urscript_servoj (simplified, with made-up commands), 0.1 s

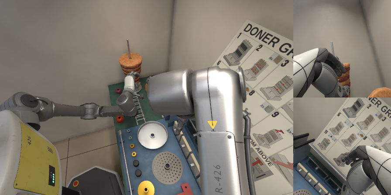R joints 89 59 -43 95 -107 100 -130, 620 -171 510, 0 0 -100, 100 0 0, 104, tips 9 -10 133, 25 112 135, 7 113 135, -11 113 131. L joints 27 22 -29 105 -56 -100 90, 652 332 286, 65 49 -58, -9 -71 -70, 33, tips 15 -27 134, 25 -75 135, 7 -75 136, -12 -76 132. Torso joints 689. Base. Camera 400 -318 899, 28 60 -75, 88 -46 -4
right: servoj([1.5525, 1.0375, -0.7437, 1.6630, -1.8625, 1.7522, -2.2748])
right: rq_move(0)
right: set_thumb([0.009, -0.010, 0.133])
right: set_index([0.025, 0.112, 0.135])
right: set_middle([0.007, 0.113, 0.135])
right: set_ring([-0.011, 0.113, 0.131])
left: servoj([0.4737, 0.3863, -0.5075, 1.8395, -0.9829, -1.7380, 1.5773])
left: rq_move(175)
left: set_thumb([0.015, -0.027, 0.134])
left: set_index([0.025, -0.075, 0.135])
left: set_middle([0.007, -0.075, 0.136])
left: set_ring([-0.012, -0.076, 0.132])
set_torso([0.689])
set_base([0.000, 0.000, 0.0000])

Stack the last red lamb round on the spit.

right: set_ring([-0.011, 0.114, 0.131])
left: servoj([0.4780, 0.2790, -0.4170, 1.8408, -0.9250, -1.7190, 1.5731])
left: rq_move(176)
left: set_index([0.024, -0.075, 0.135])
left: set_ring([-0.012, -0.075, 0.132])
